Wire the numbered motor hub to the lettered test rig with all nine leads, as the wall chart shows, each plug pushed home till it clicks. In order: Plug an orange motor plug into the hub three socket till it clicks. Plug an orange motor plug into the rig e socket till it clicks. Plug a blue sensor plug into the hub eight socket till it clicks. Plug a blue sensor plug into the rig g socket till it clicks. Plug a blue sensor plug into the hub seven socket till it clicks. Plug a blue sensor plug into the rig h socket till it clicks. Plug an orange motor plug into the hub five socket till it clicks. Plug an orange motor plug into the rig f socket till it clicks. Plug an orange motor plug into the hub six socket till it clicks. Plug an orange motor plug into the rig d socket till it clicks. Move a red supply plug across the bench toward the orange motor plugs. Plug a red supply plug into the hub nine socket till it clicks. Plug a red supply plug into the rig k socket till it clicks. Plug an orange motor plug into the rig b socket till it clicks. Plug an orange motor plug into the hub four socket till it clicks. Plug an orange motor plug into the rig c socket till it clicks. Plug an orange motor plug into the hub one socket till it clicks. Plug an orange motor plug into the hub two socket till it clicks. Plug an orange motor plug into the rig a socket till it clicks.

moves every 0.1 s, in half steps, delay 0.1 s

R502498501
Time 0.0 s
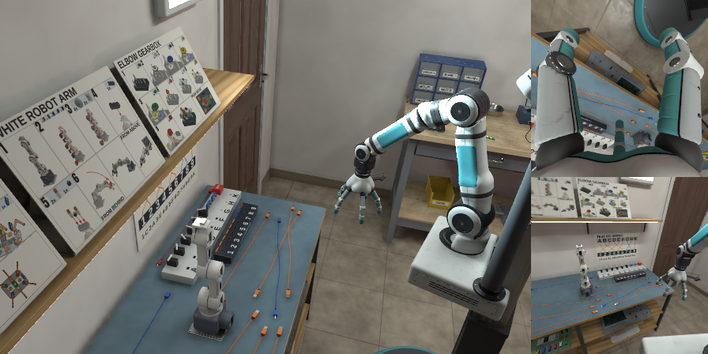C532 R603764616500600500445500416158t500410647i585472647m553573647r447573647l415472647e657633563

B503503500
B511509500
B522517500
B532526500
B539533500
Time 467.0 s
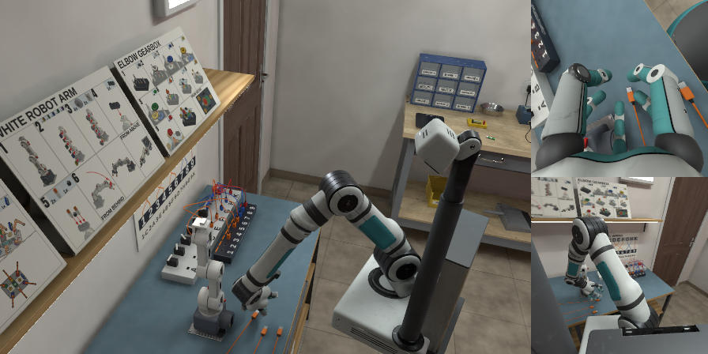C532 R509807530518576562478565427048t500468647i530490646m519526646r481526646l470490646e557679505

R494532498
R497516501
hold
hold
hold
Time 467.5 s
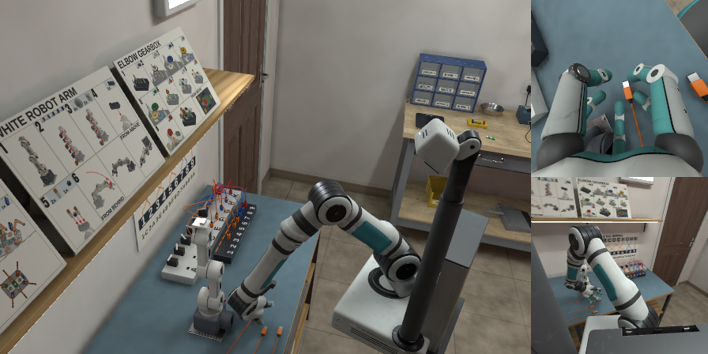C532 R508813529518576562479565427048t500468647i530490646m519526646r481526646l470490646e554682505

R504508506498502499500
R504520512
R503524510
R503518503t500502499i499500500m499499500r501499500l501500500
R503512499t500506499i496501500m497496500r503496500l504501500
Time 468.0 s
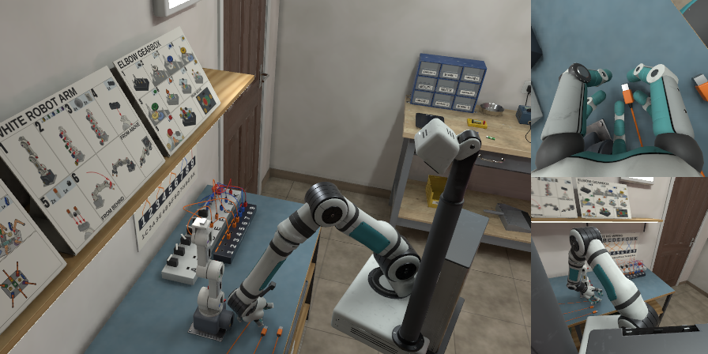C532 R508818531519577561479564426048t500468647i530490646m519526646r481526646l470490646e552685505

R501508496t500509500i493503500m495494500r505494500l507502500
R501504496t500511500i490503500m494492500r506492500l510503500
R501502496t500511500i489504500m493491500r507491500l511504500
R501502496t500506500i489503500r507491500l511504500
R500502496t500505500i495502500m500502500r504496500l505502500
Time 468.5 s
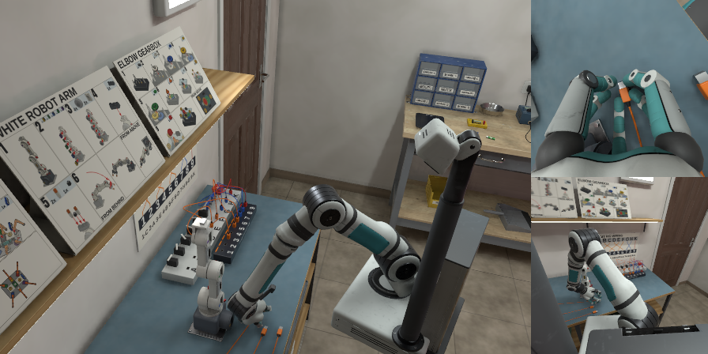C532 R508820530518577561479564426024t500483646i518494647m514516648r486516648l482494647e551686504

Rt500504500i495502500r505495499l505502500
R501500496t500502499i497501498m494496497r505497497l503501498
R501502496t500503497i494502496m491492496r507494495l506502496
R501504496
R501502498t500504498i495502497m491493496r508495496l505501497
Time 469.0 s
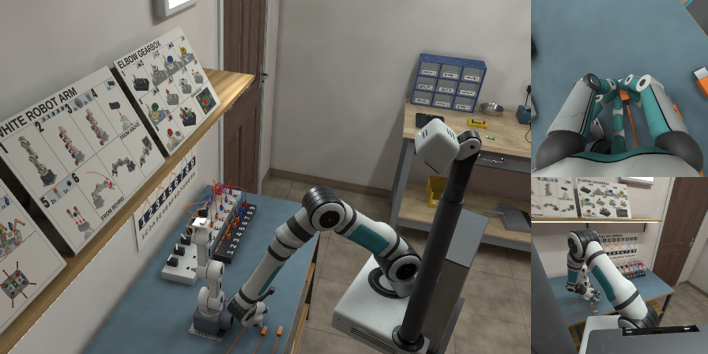C532 R507821529518577561479564426017t500487644i512495645m514513646r487511646l489496644e550687504

R501500498l503501499
Rt500500501i499502500m493498499r506499499l500500501
R503496499
R503486499m494498498
R502474501t500502499i497501498m493497497r508497497l502501499
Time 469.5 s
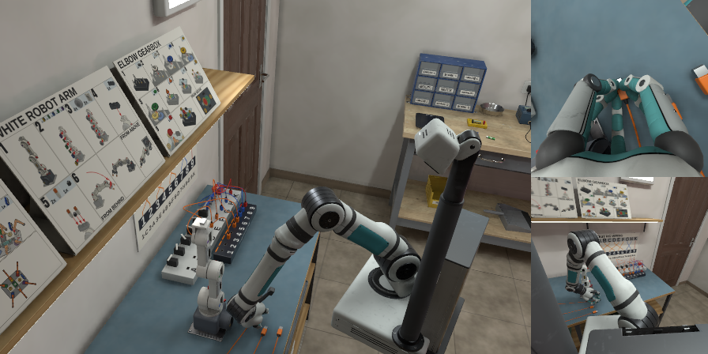C532 R507819528518577561479564426016t500487645i512496645m513511647r486511647l489496645e551687503

R504462501t500503499i496502498m492496496r509496496l503501498
R504454501i496502498
R502460501t500499500i499500500m494499498r507499498l499500500
R502472501t500499500
R502484501
